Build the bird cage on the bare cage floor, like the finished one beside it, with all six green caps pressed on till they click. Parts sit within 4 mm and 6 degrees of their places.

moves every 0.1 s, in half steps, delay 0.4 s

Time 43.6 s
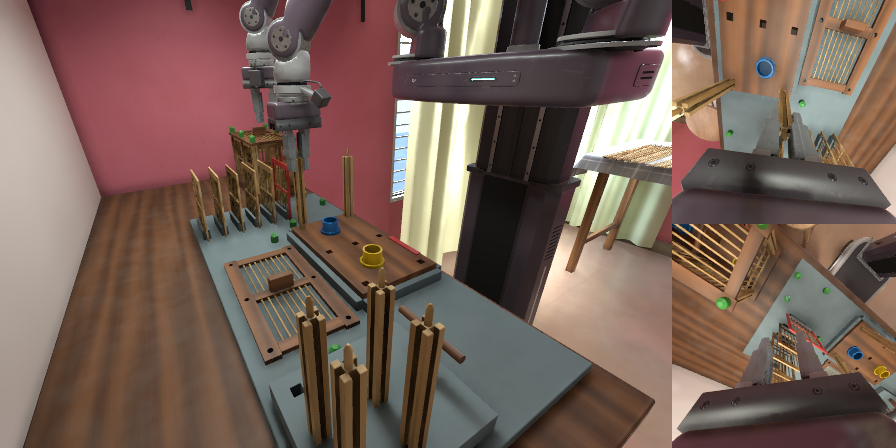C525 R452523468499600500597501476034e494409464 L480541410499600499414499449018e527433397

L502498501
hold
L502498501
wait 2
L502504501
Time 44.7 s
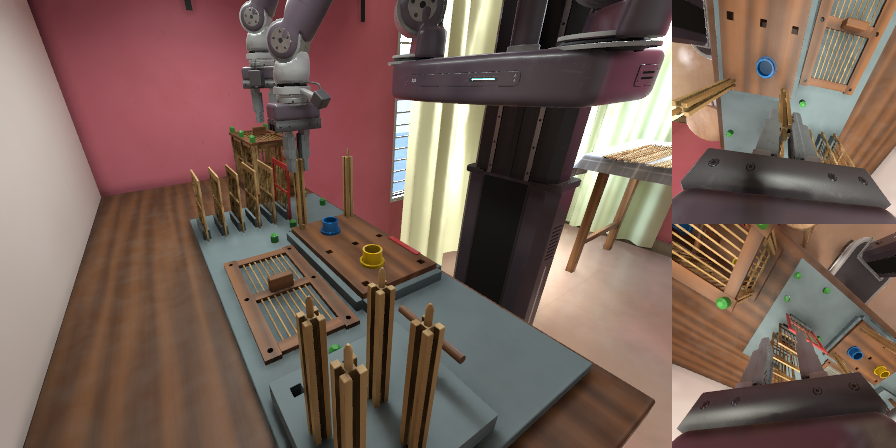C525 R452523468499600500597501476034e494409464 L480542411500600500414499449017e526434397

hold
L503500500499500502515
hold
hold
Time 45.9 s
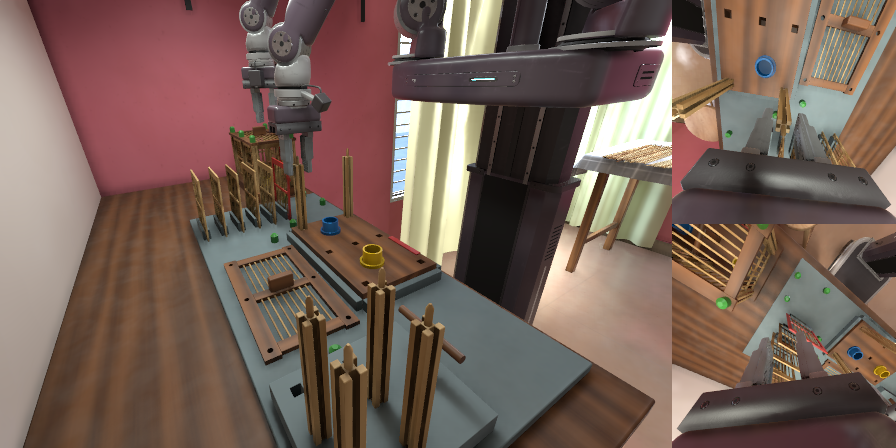C525 R452523468499600500597501476034e494409464 L480542411499600499414499449032e526434398

L535510431497500498500
L546520414
Re499504502 L548522408497500498500e496486456
L548522408494500498500
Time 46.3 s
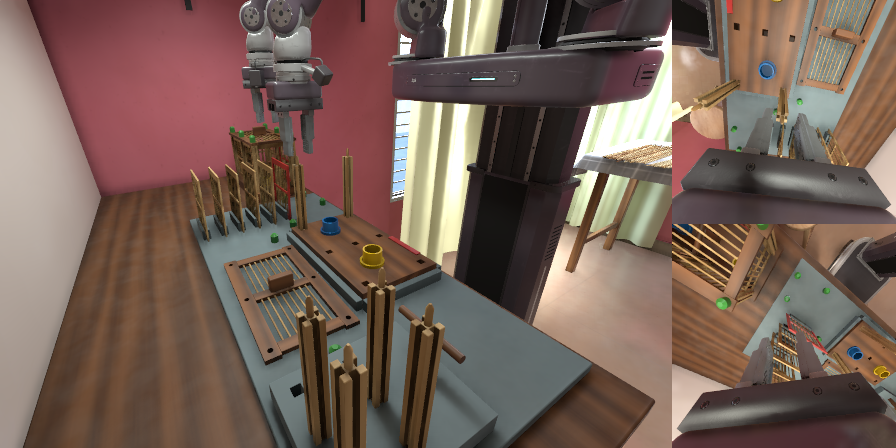C525 R452523468499600500597501476034e494409464 L482533407500600499414499449032e530426395

L548522408
L548524408497500498500
L546522406495500496500
L546522406
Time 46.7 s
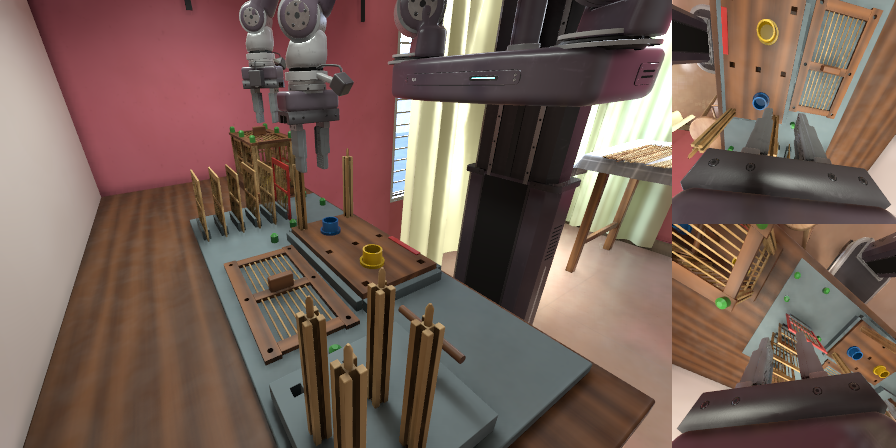C525 R452523468499600500597501476034e494410464 L490537389501600498414500449032e530423386

L548522408496500499500
L549524406494500498500
L546524406
L546522406494500498500
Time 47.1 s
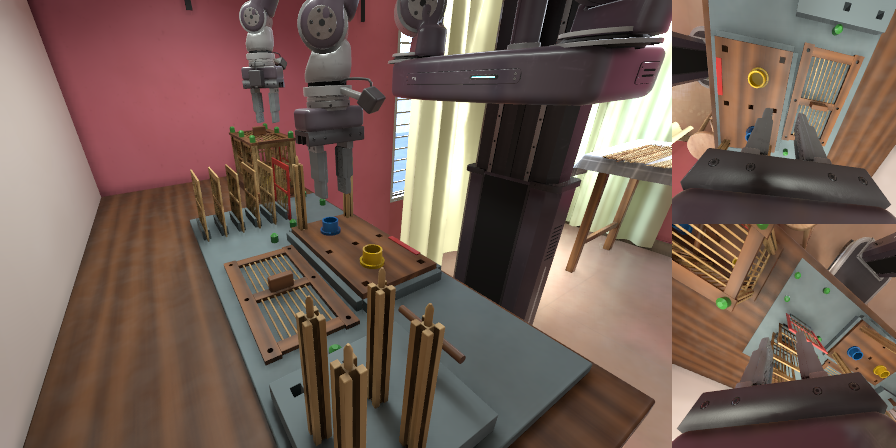C525 R452523468499600500597501476034e494410464 L500542369503600495414500449032e531422375

L546522406
L547524405494498498500
L546524406
L544522410496500499500
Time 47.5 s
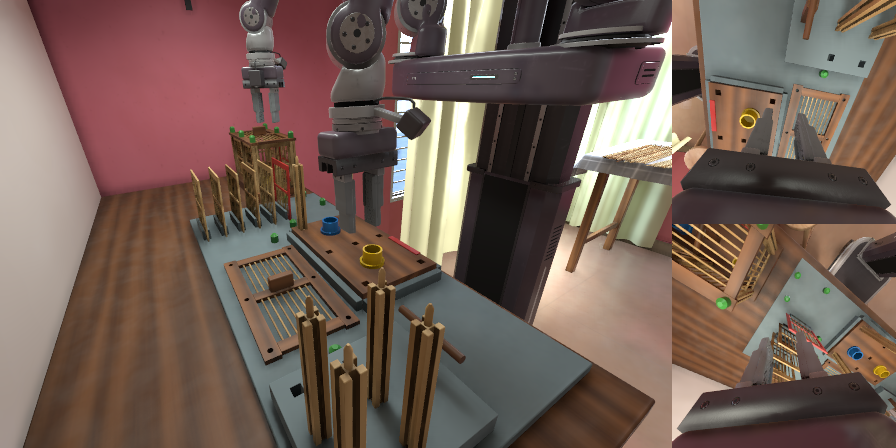C525 R452523468499600500597501476034e494410465 L510547349504600494414500449032e532425361

L540522414495500496500
L531522432
L518524461
L508520483497500500500
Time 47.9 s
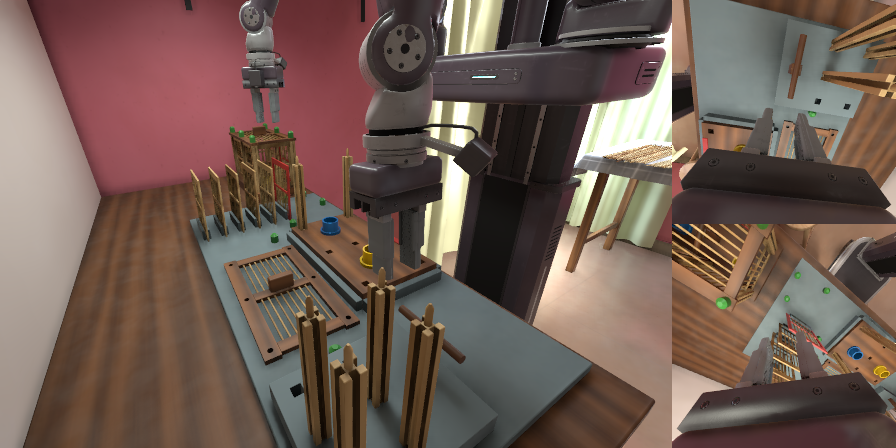C525 R452523468499600500597501476034e494410465 L520553329505599491414500449032e536429346

L501512496
L500506500
hold
hold
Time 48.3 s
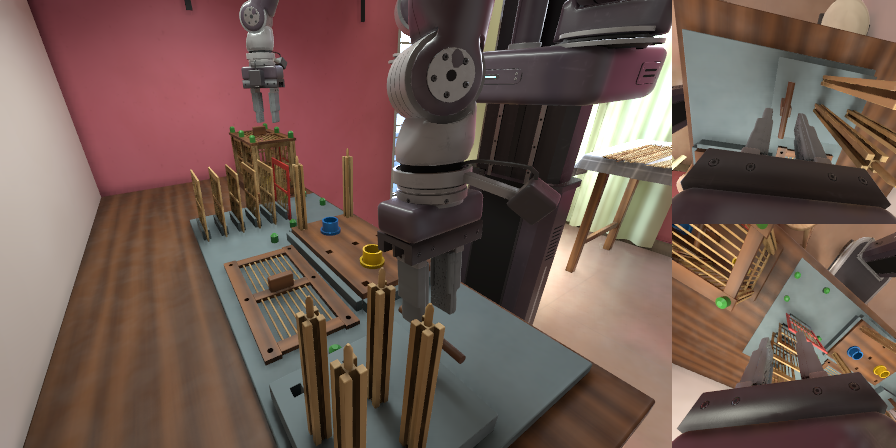C525 R452523468499600500597501476034e494410465 L525558317507599490414501449032e540434336

hold
hold
hold
L502514497
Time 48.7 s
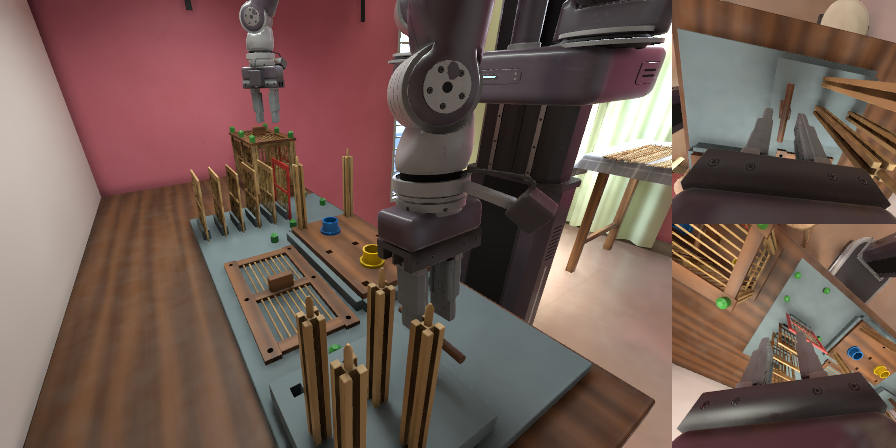C525 R452523468499600500597501476034e494410465 L525559317507599489414500449032e540436336

L504530495
L504536495497502500500
L504532495
L504522498500500500500
L503510500
hold
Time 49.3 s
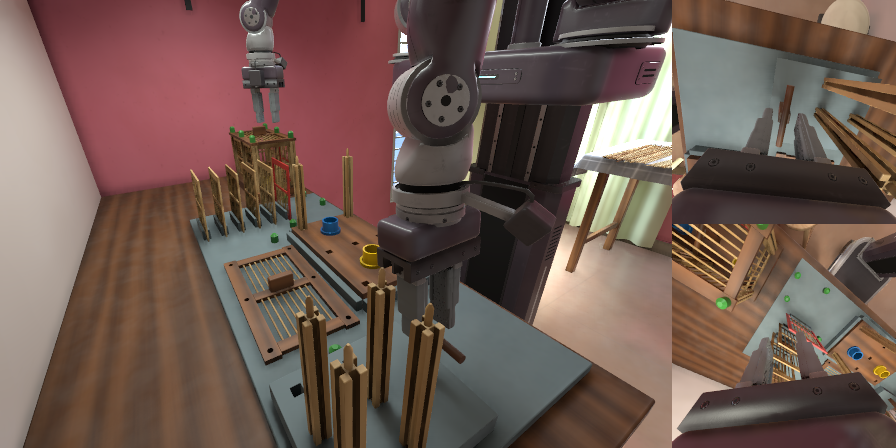C525 R452523468499600500597501476034e494410465 L525563317507599489414500449032e539439335

hold
L503500500499500502468
hold
L500498500
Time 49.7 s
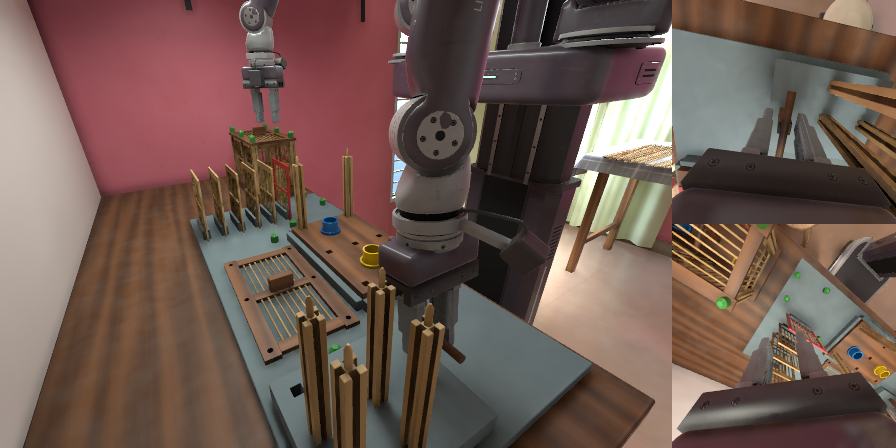C525 R452523468499600500597501476034e494410465 L525568316507599489414500449032e539444334

hold
hold
hold
hold
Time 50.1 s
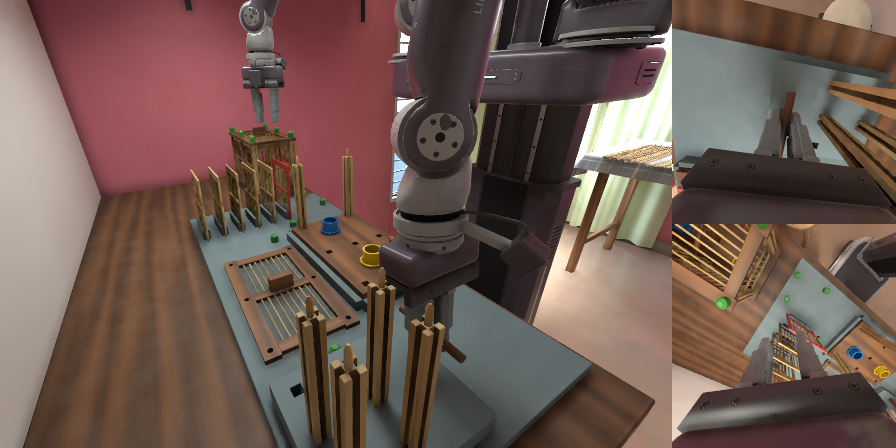C525 R452523468499600500597501476034e494410465 L526568316506599488414500449015e539445334

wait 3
L500484500
L500466500
L500450500
L501444506502496501500
L498458522503486500500
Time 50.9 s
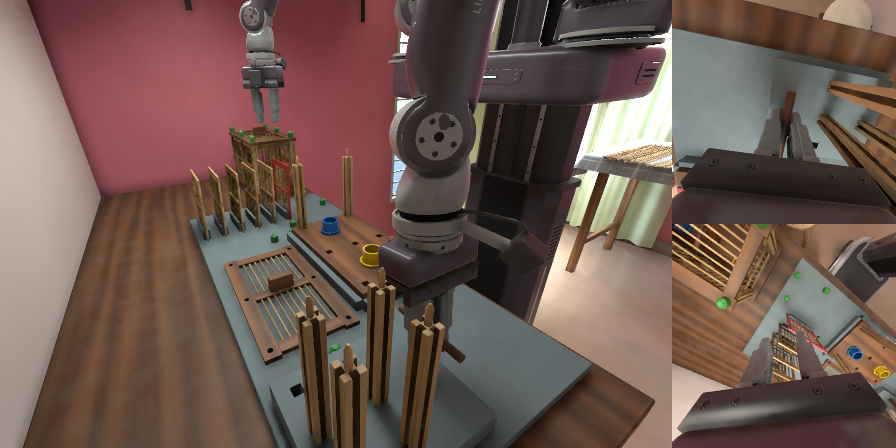C525 R452523468499600500597501476034e494410465 L525568316507599488414500449015e539445335

L496478537506478499500
L491486549507470501500
L491490557507466501500
L491490559507466501500
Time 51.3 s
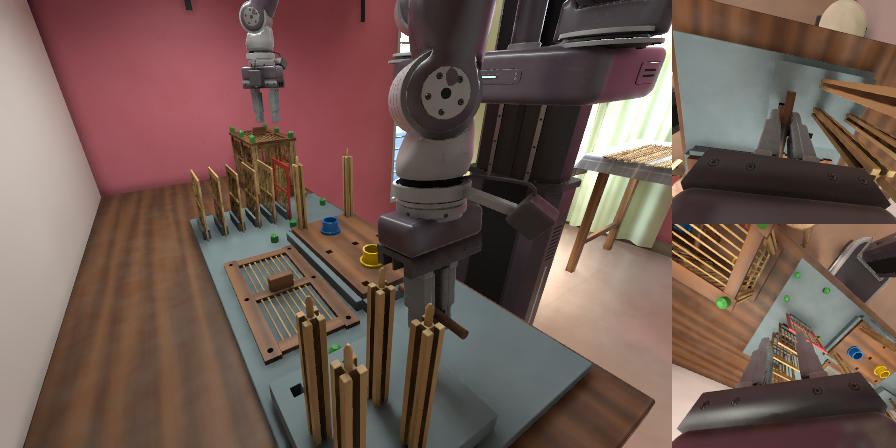C525 R452523468499600500597501476034e494410465 L525559316506599489414499448015e540436336

L491490559508466499500
L490492558507464498500
L490492558507464498500
L488490560508464496500
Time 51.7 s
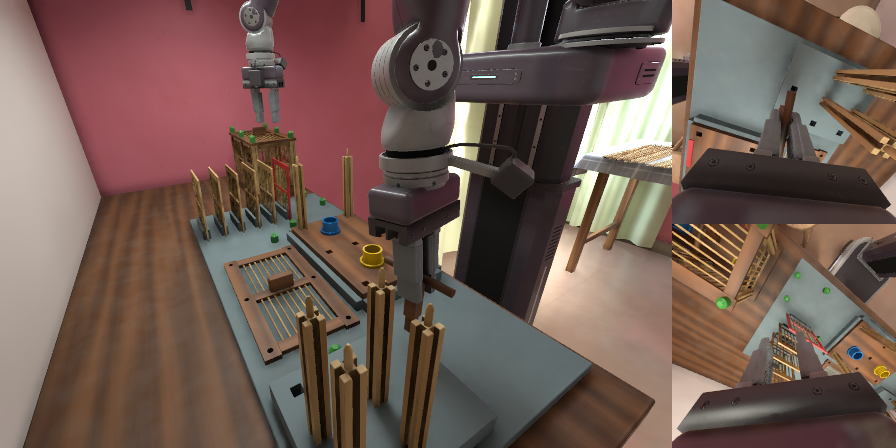C525 R452523468499600500597501476034e494410464 L523555325508599493425502434015e538432341

L490490558508466496500
L491492559508466496500
L491492559507464495500
L490490558507464495500
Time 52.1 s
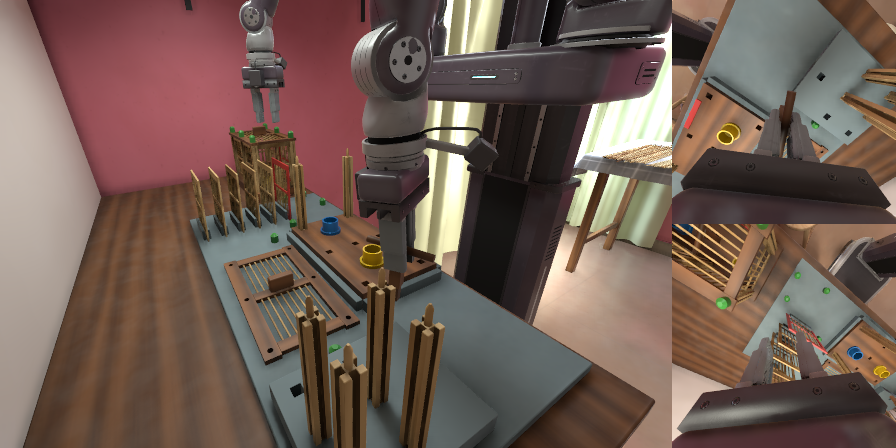C525 R452523468499600500597501476034e494410464 L520553339510599500448506415015e535430348

L488490557507464495500
L490490558508466493500
L490490558506466492500
L490492558506464492500
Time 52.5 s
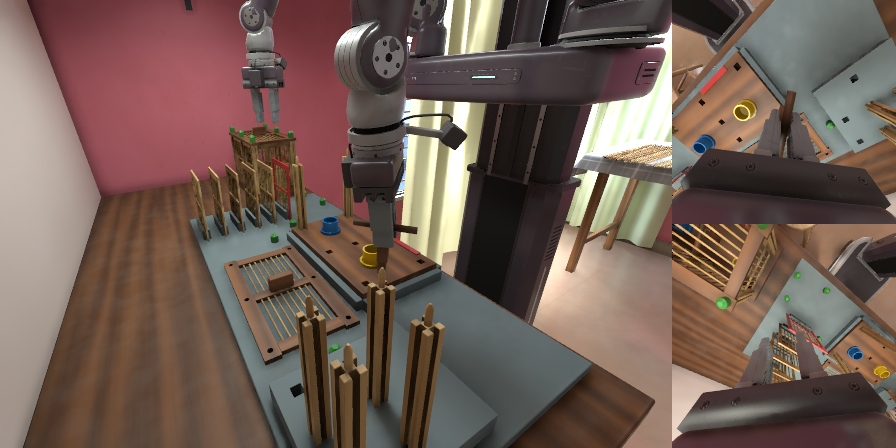C525 R452523468499600500597501476034e494410464 L518552352513599508473511404015e532429354

L490494558506464492500
L488498557506466492500
L488502557506466489500
L490508558506466489500
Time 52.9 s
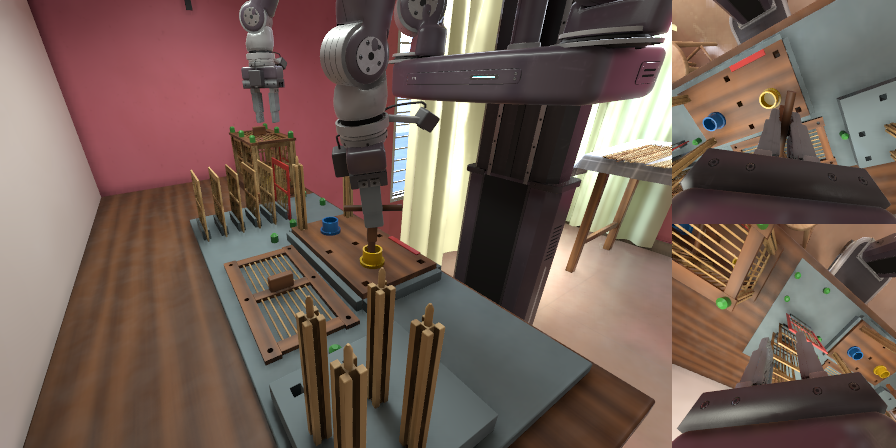C525 R452523468499600500597501476034e494410464 L515550364515598515499515401015e530428361

L491510557506466489500
L490512551505468491500
L492514545505474491500
L496522528502484494500
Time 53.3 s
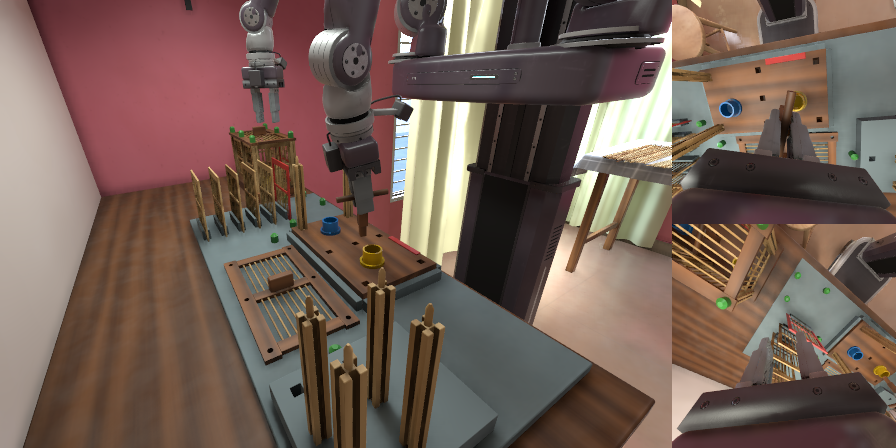C525 R452523468499600500597501476034e494410464 L512549375516596521523517404015e528429367

L500528510501492498500
L502522501
L503512500
hold
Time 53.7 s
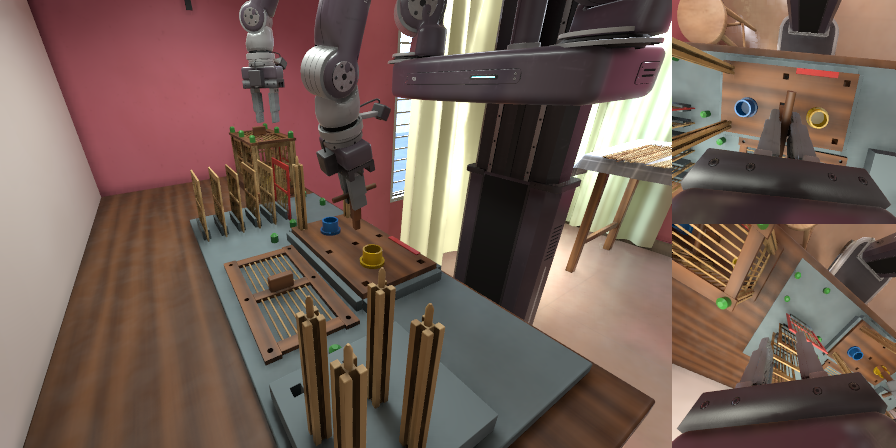C525 R452523468499600500597501476034e494410464 L510552387518594528546517413015e525434373

L503500500
hold
hold
hold
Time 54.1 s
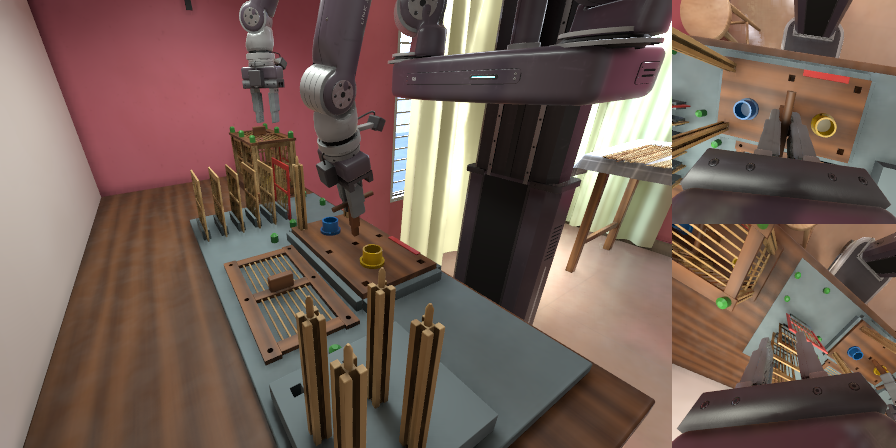C525 R452523468499600500597501476034e494410464 L509557390519594530552517416015e524438373

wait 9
L504506498
L504514498
L503514500
L503512500
L503508500
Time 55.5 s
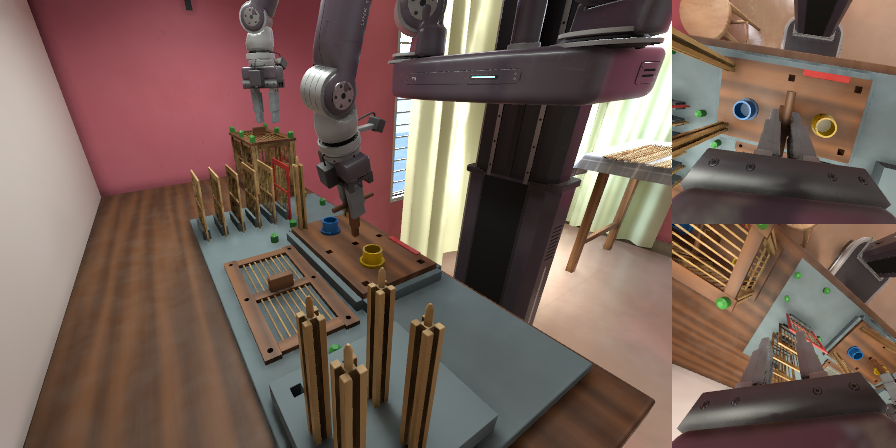C525 R452523468499600500597501476034e494410464 L509557390519594530552517416015e524438373

L504504498
L502502494
L500500490
L499498489
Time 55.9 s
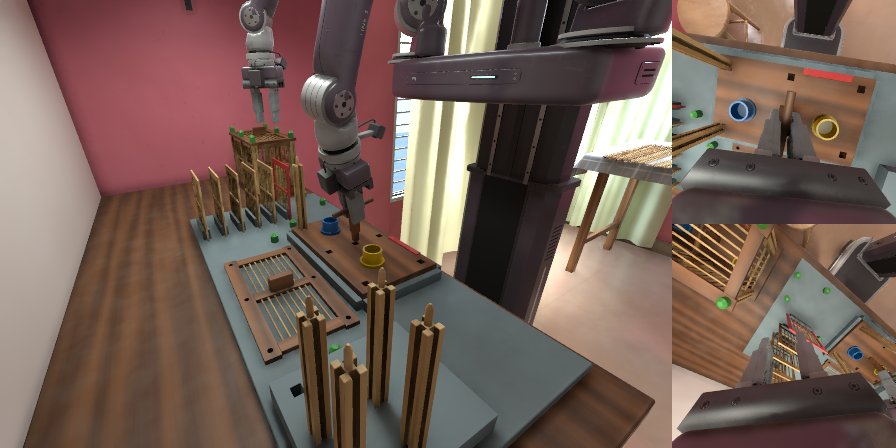C525 R452523468499600500597501476034e494410464 L509561390519594530552516416015e523441373

L500500490
L501502493499500502500
L502504497496500502500
L505506504486500504500
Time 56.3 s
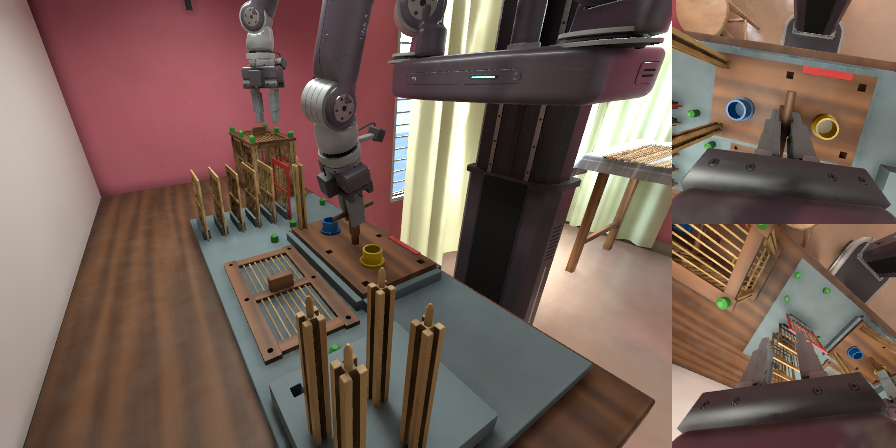C525 R452523468499600500597501476034e494410464 L509561389519594530552517416015e523442372

L507506511478500505500
L509508515475502506500
L510506513476502504500
L508504512479500504500
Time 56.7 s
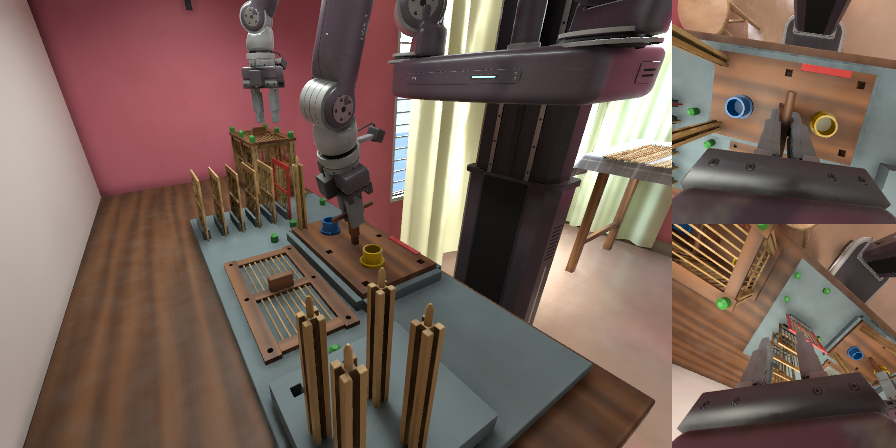C525 R452523468499600500597501476034e494410464 L509561388518593531552517416015e523442371

L508504512483500505500
hold
L505498504498500499500
L504498501
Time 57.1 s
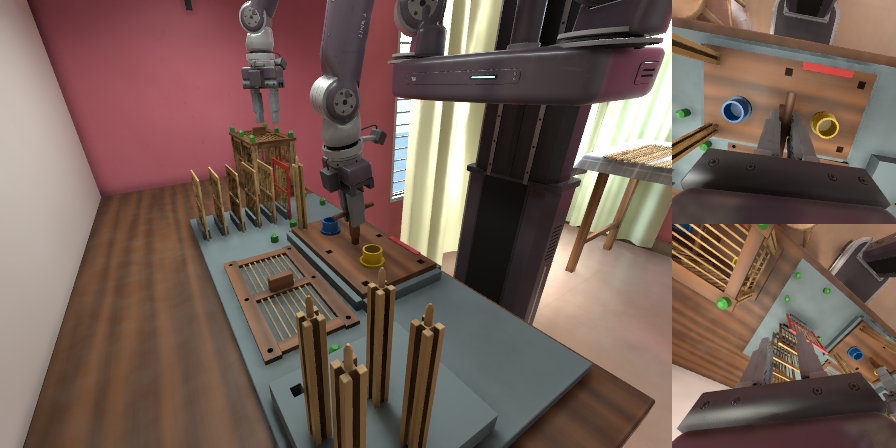C525 R452523468499600500597501476034e494410464 L509563391514598514550505414016e523440381

hold
L504500501
L504506501
L504514501
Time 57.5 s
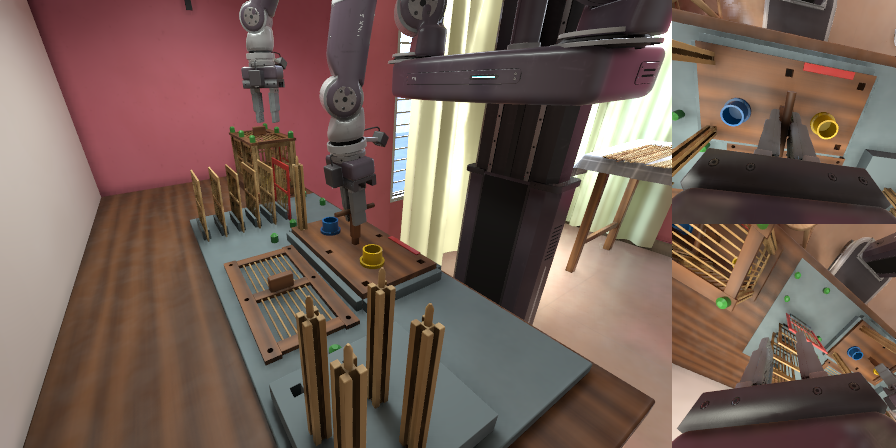C525 R452523468499600500597501476034e494409464 L510563392512599506551499414015e523439386

L503516500
L501516498
L501508498
hold
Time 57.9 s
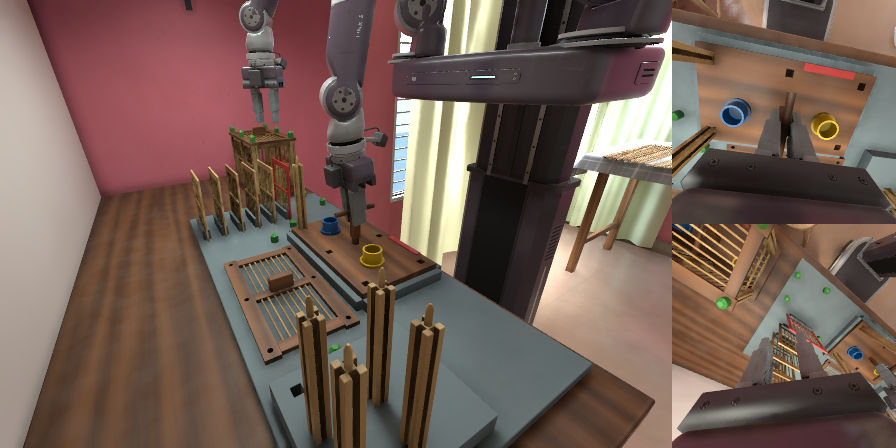C525 R452523468499600500597501476034e494409464 L510564392512599506551499414015e523440386

L503500500
hold
L503498500502500501517
hold
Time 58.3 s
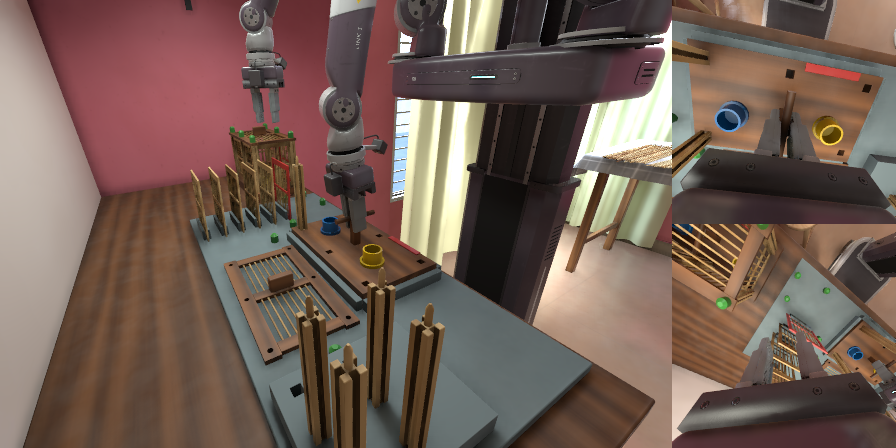C525 R452523468499600500597501476034e494410464 L510567392513599506551499414015e522443386

L503500500500500500500
hold
L501496498
L500482497
